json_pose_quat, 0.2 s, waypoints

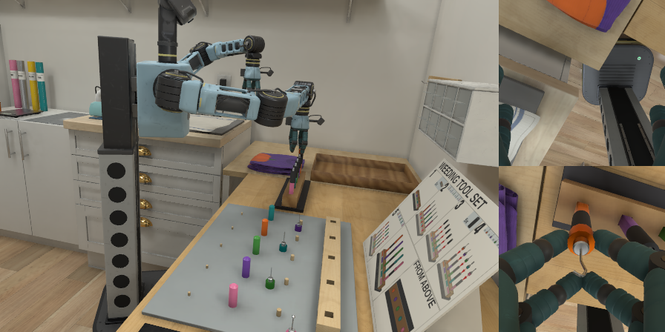R 533 -20 145, 0 0 -100, -16 -99 0, 14, tips 19 -15 130, 19 15 131, -19 7 128, -19 -7 128. L 393 225 299, 0 0 -100, 0 -100 0, 112, tips 19 66 131, 19 -66 131, -19 -66 131, -19 66 131. Base. Camera 66 -1250 466, 22 93 -29, 98 -21 6
{"right": {"position": [0.533, -0.020, 0.145], "rotation": [0.001, 0.997, -0.081, -0.002], "gripper": 0.014, "thumb": [0.019, -0.015, 0.130], "index": [0.019, 0.015, 0.131], "middle": [-0.019, 0.007, 0.128], "ring": [-0.019, -0.007, 0.128]}, "left": {"position": [0.393, 0.225, 0.299], "rotation": [0.001, 1.000, 0.000, -0.001], "gripper": 0.112, "thumb": [0.019, 0.066, 0.131], "index": [0.019, -0.066, 0.131], "middle": [-0.019, -0.066, 0.131], "ring": [-0.019, 0.066, 0.131]}, "base": [0.000, 0.000, 0.000]}

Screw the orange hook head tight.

{"right": {"position": [0.532, -0.021, 0.145], "rotation": [0.002, 0.994, -0.107, -0.002], "gripper": 0.016, "thumb": [0.019, -0.017, 0.130], "index": [0.019, 0.017, 0.131], "middle": [-0.019, 0.009, 0.128], "ring": [-0.019, -0.009, 0.128]}, "left": {"position": [0.393, 0.226, 0.299], "rotation": [0.000, 1.000, 0.000, -0.001]}}
